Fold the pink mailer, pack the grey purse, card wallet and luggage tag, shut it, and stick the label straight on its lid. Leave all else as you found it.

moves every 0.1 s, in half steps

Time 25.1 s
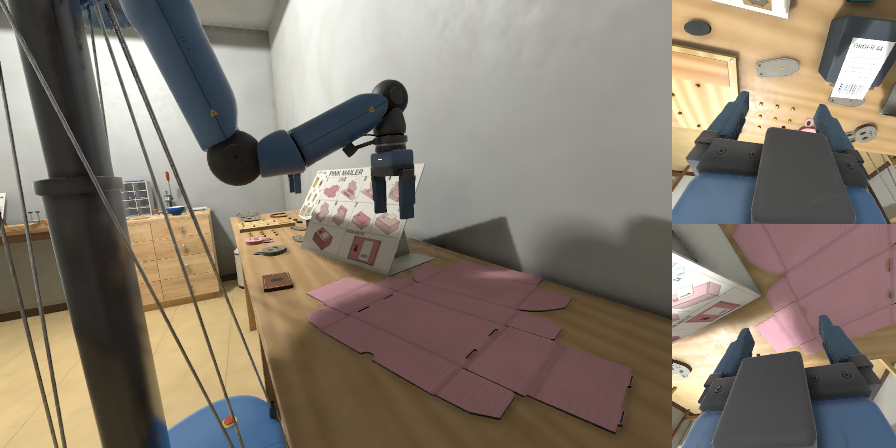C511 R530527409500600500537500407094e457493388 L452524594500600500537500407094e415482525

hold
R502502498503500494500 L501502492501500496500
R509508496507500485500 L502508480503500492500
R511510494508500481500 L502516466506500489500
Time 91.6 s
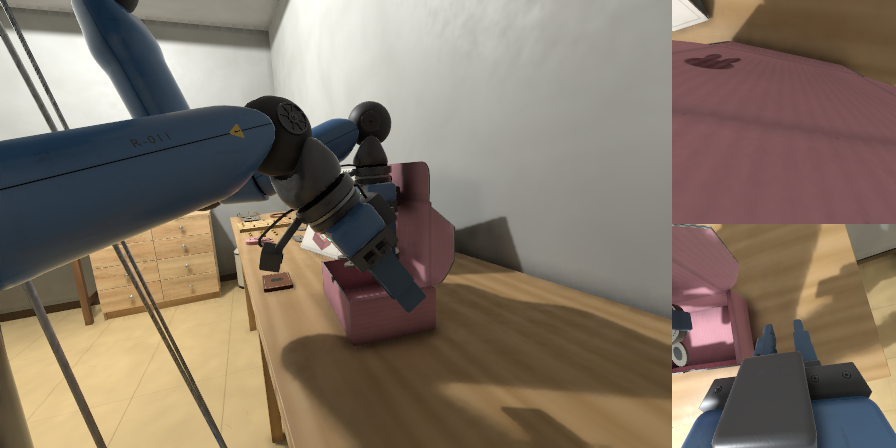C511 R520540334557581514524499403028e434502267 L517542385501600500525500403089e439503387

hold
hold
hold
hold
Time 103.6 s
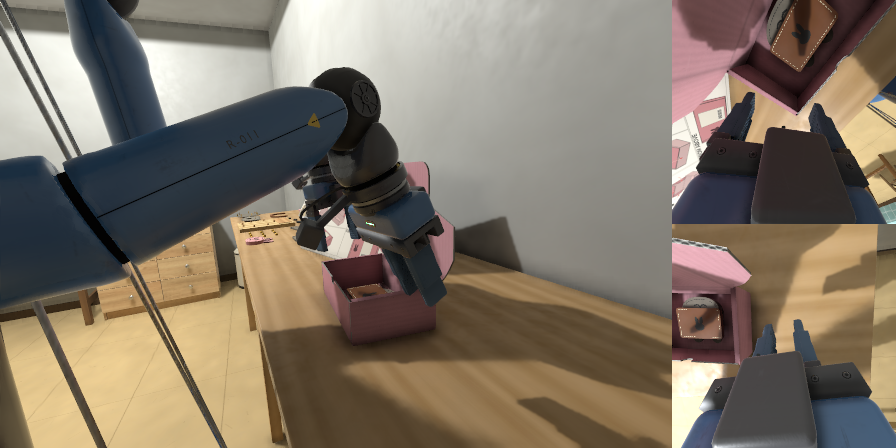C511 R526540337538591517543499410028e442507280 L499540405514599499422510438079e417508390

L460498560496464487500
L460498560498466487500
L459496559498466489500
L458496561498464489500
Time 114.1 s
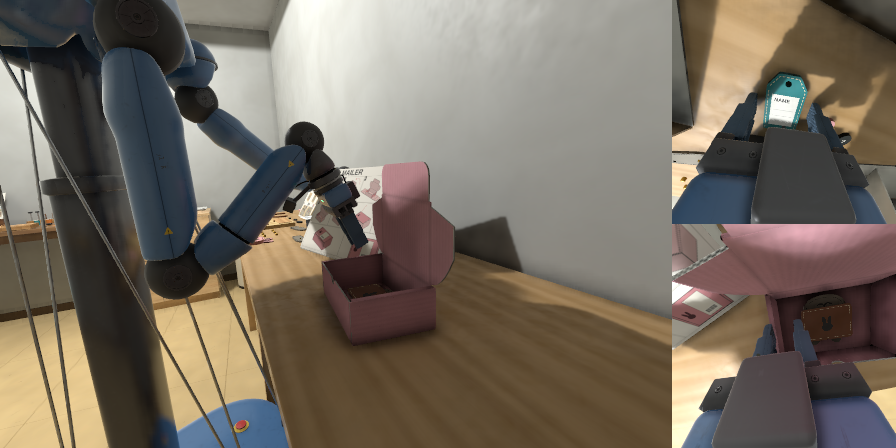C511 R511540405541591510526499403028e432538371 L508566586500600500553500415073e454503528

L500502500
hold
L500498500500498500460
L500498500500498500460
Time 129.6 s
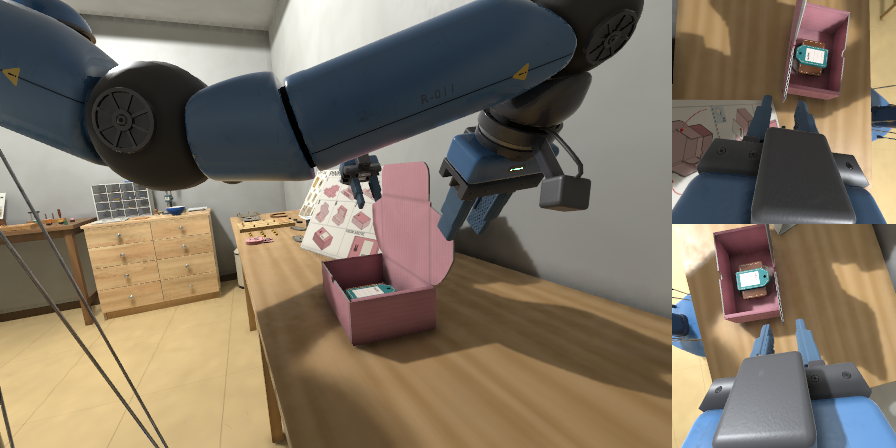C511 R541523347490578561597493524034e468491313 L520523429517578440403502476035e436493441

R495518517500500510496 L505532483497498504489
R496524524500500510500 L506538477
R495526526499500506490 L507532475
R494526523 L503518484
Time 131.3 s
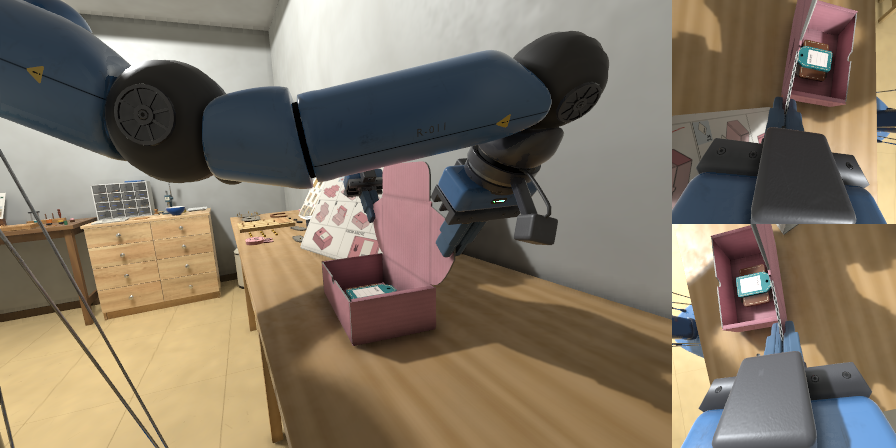C511 R539532355485578561597500524006e468489316 L522532424515578439403499475006e436494439

R488500498500532500500 L487498495500468500500
R482500499500536500500 L483498493500464500500
R482500499500536500500 L485500493500464500500
R484500501500536500500 L487500492500464500500
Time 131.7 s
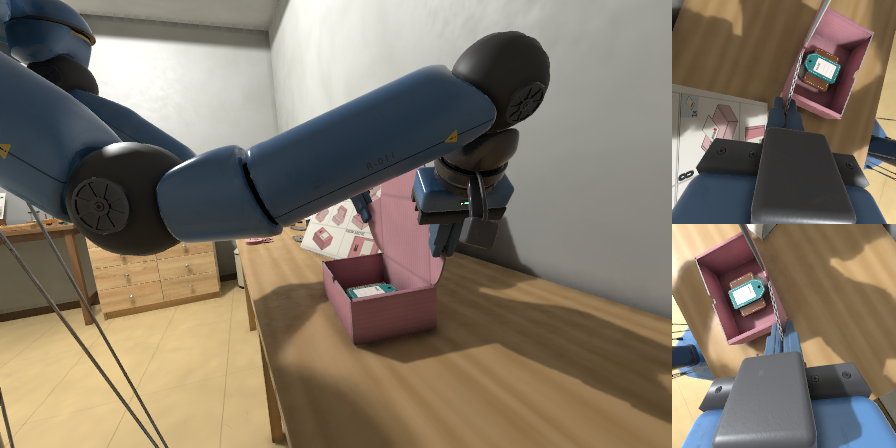C511 R536531354501578563600500499006e458505316 L519531423530578445413500451006e427507436

R485500503500536500500 L488500490500464500500
R485500505500536500500 L488500488500464498500
R482500507500536498500 L488500486500464498500
R482502507501536496500 L488500486500464498500
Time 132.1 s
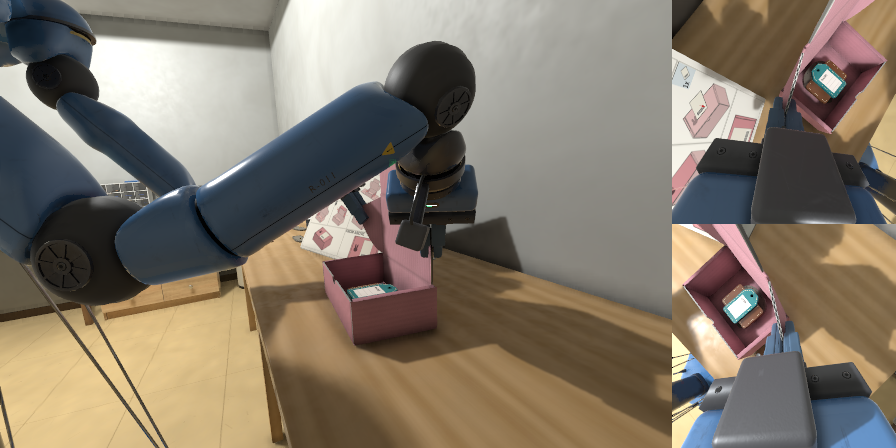C511 R533532354519578560596499471006e448515316 L516531421545578456430500429006e418517431

R482502509503536496500 L490502486501464496500
R484502509502536498500 L491502484499464496500
R486502510502536498500 L491502484498464498500
R486502512502534498500 L493500484500464498500
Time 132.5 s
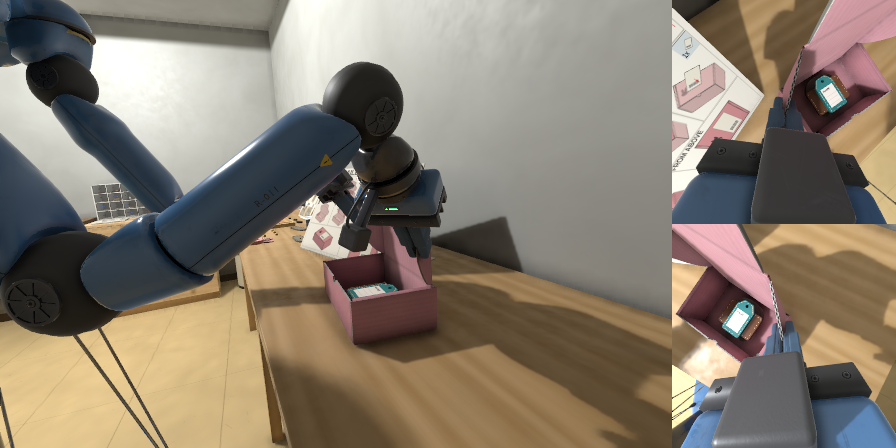C511 R530532356537576553584498445006e437523318 L514532418557576470452501412006e410523425

R486500512502534498500 L495500485501464496500
R486500512503536496500 L495500483499466496500
R486502512503536496500 L495502483499464496500
R488504512503536496500 L497502485501464496500
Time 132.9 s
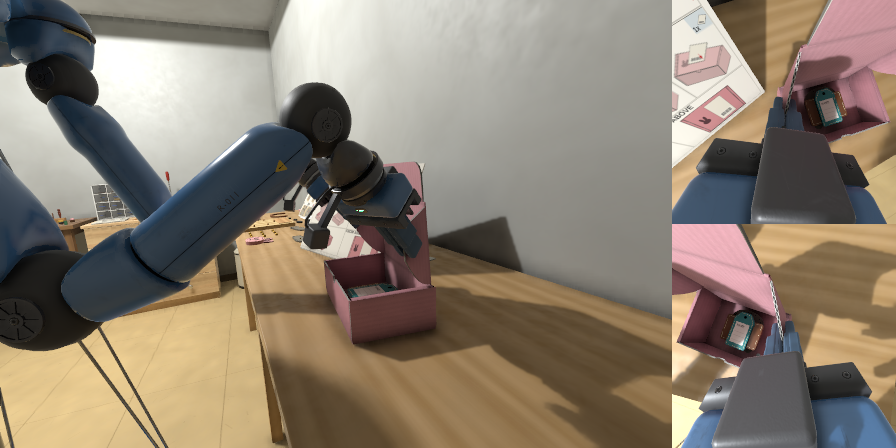C511 R527532358553574540563498422006e429528321 L512532415566574489482502402006e404527420

R490504512503536494500 L497502483501464494500
R489504514505534495500 L497502483499464494500
R487504514505534495500 L495504483498466491500
R487504514505534493500 L497504483499466492500
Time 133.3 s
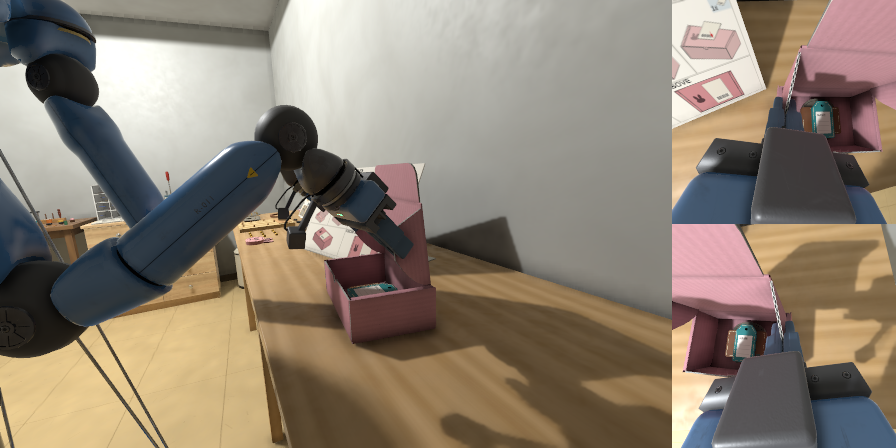C511 R524533360566571527539498408006e421531324 L512533411571570507509501400006e400529415

R488506512506534491500 L497504483500466490500
R488508512508532489500 L497506485499466486500
R488510512509530485500 L495508485499470482500
R486514510510524479500 L492512486500476478500
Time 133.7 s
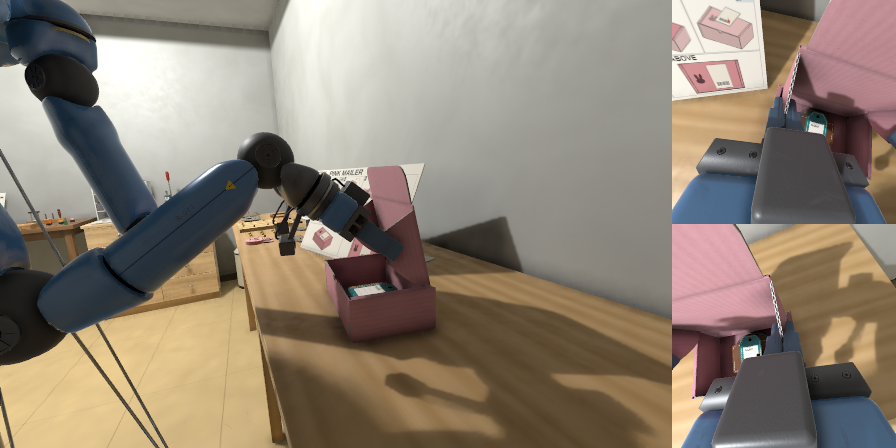C511 R522534363577562514516502401006e413534325 L511534408575562525533497406006e397530410

R485518505511518476500 L490516490503482474500
R484522499509508471500 L487516494507492471500
R485524495506498469500 L485518495510502467500
R487524494502490468500 L486520499514510468500
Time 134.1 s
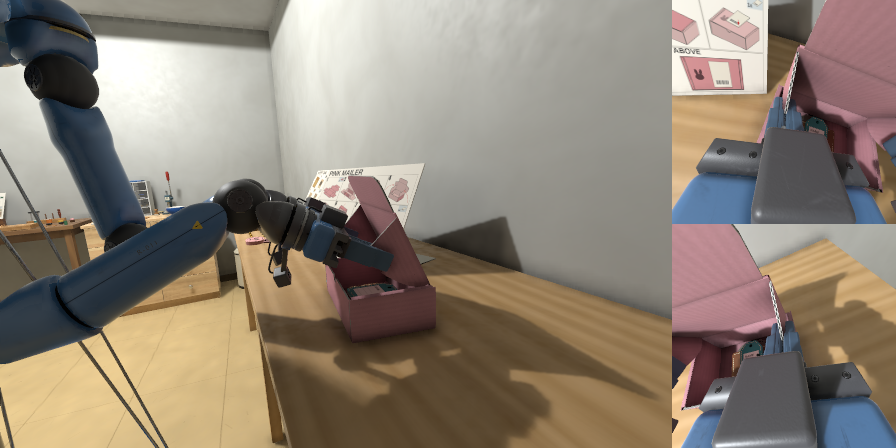C511 R519538362590541514513505401006e400537320 L508538407586541530536494407006e385534411

R489526492500484469500 L485520503515516472500
R492526490497482471500 L487518506517518475500
R492524490495484473500 L491518504518516477500
R495516493495490485500 L494510501510510488500
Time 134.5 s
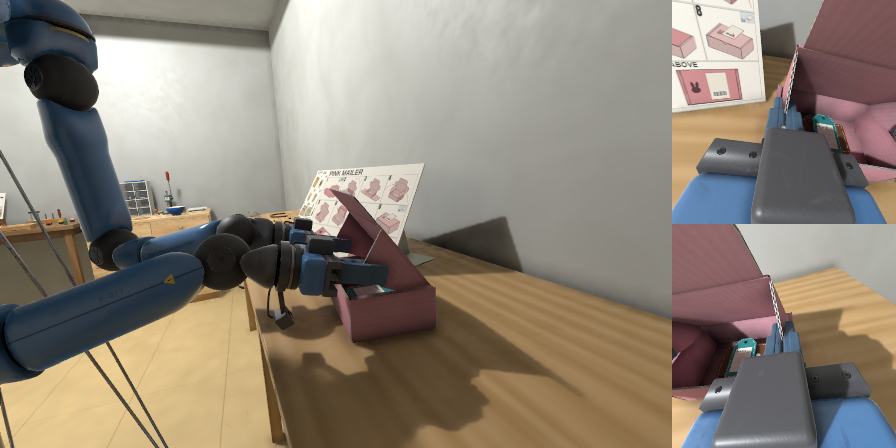C511 R517542361595521525526499403006e389538314 L505542408595521523524501403006e373537415

L498504500503504496500
hold
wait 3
L502500500
L504500499
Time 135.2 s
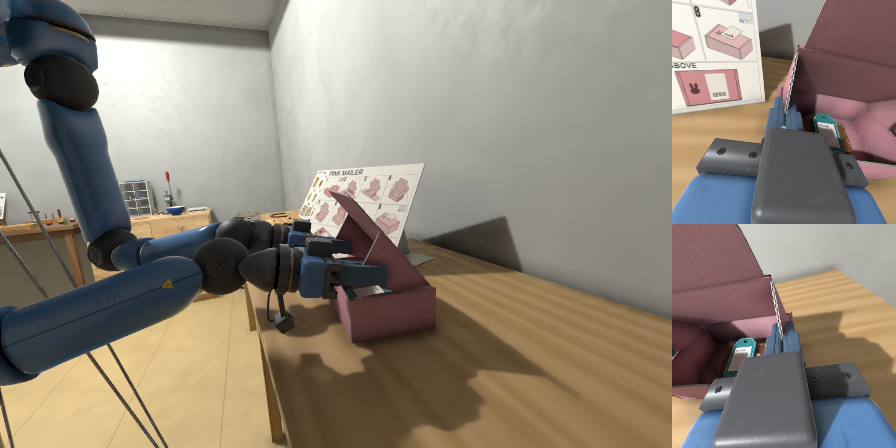C511 R517542361595521525526498404006e388538314 L505543408595521522523501403006e372537415

hold
hold
L500500500
hold
L500500500502500500514
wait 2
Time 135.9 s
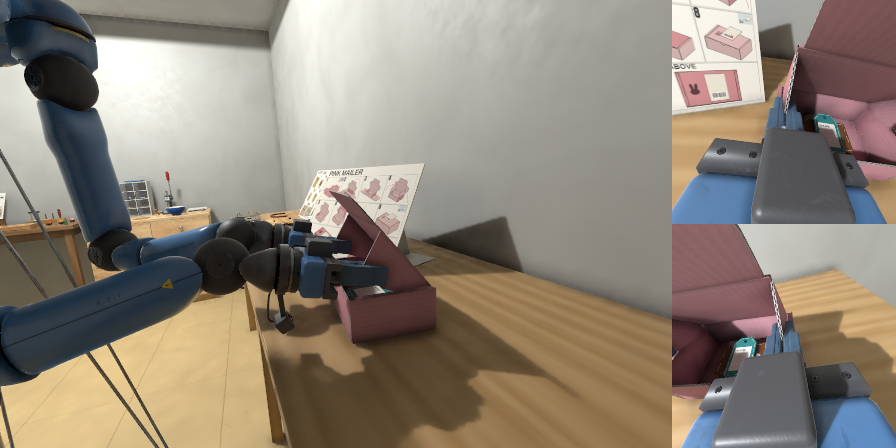C511 R517542360595521525526498404006e388538314 L505543408595521523523502403006e372537415

hold
hold
hold
L488496498
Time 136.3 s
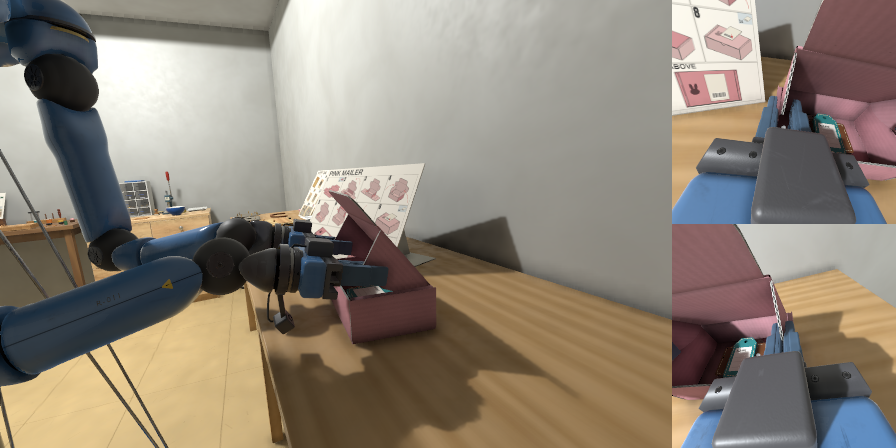C511 R517542360595521525526498404006e388538314 L505543408595521523523502403020e372537415

L467492492
L450490487
L438486484
L440482503
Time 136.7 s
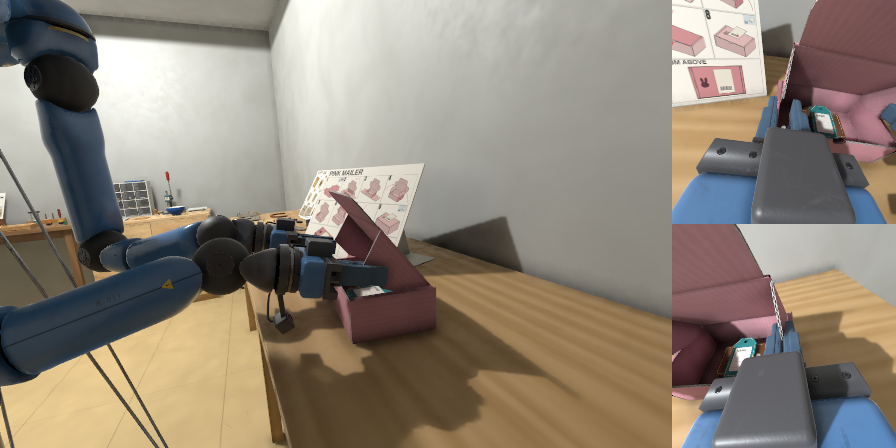C511 R517542360595521525526498404006e388538314 L495540406595521523523502403020e364538417

L452478538
R500506500 L469476555503504505500
L489474549510510510500
L506474534517514515503
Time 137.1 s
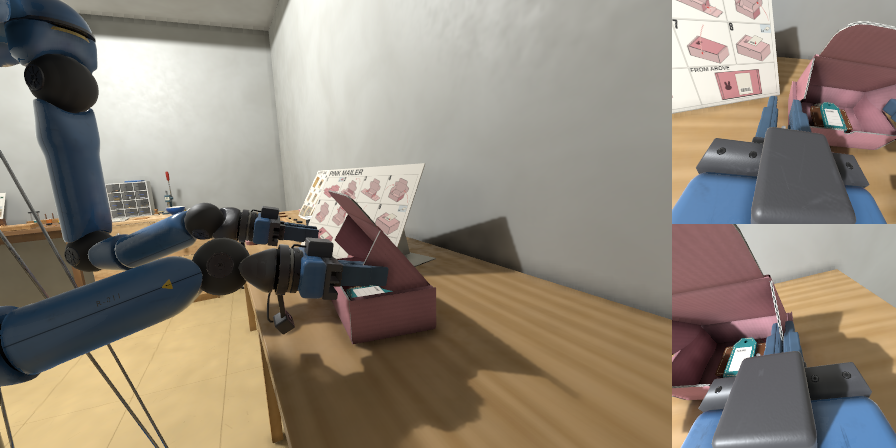C511 R517542360595520525526498404006e388538314 L488535415595524520519506402020e356538419

L514474521523518518500
L516474515525520521505
L516474513523522520500
L516474513522522522500
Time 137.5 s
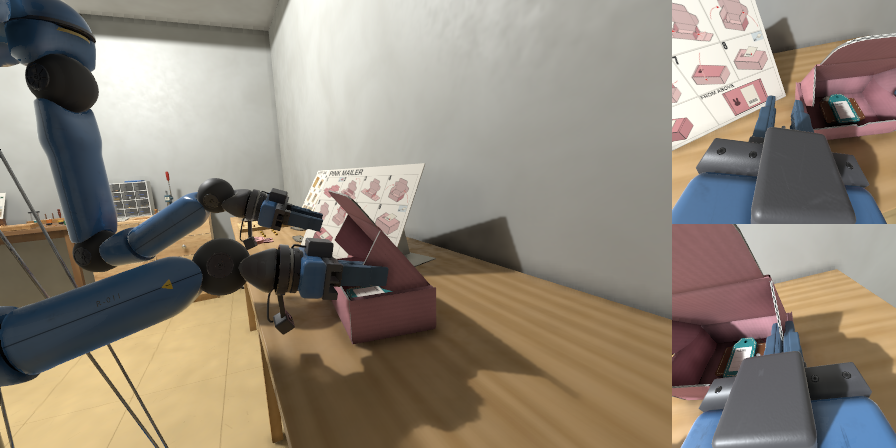C511 R517542360595520525526498404006e388538314 L491530419593535511502524403025e362538418

L516472515524520523500
L517474515525520521504
L518476513525520521500
L518474512524520523503
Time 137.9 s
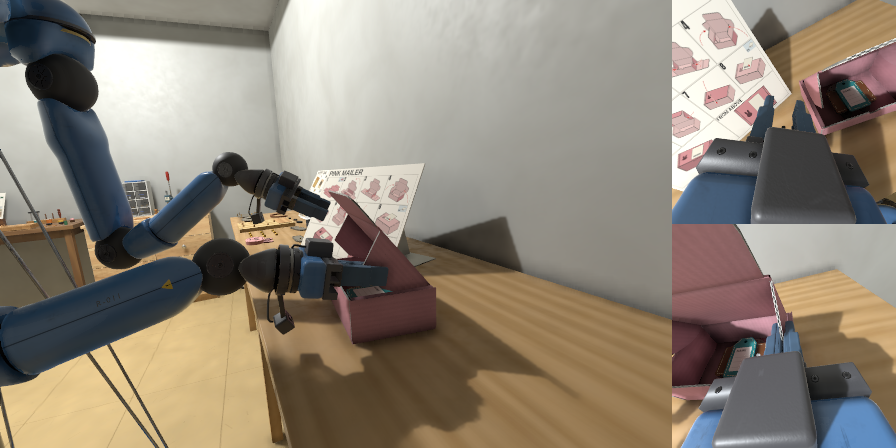C511 R517542360595520525526498404006e388538314 L495524422587549504482540410029e375537418

L519472508522520522500
L524472504523520520506
L526472501523522520500
L529470499522520522506
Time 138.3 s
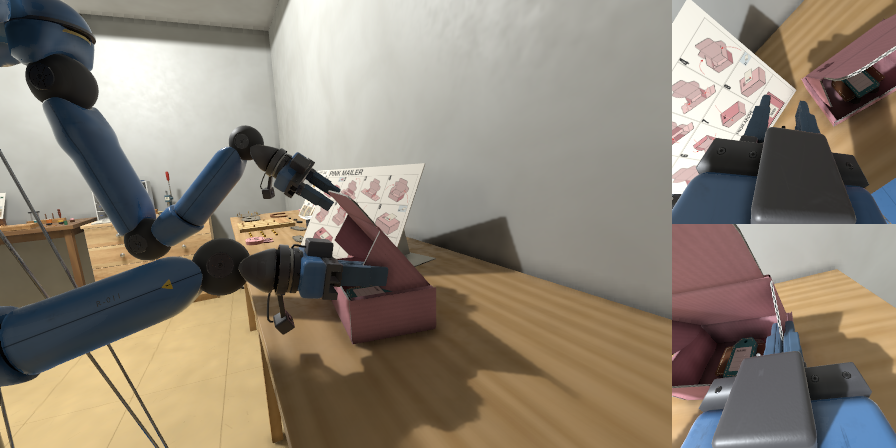C511 R517542360595520525526498404006e388538314 L500518423579562500461551423038e392532420

L531470496524520523500
L530470491525520521506
L528472491523520520500
L529474487523520520506
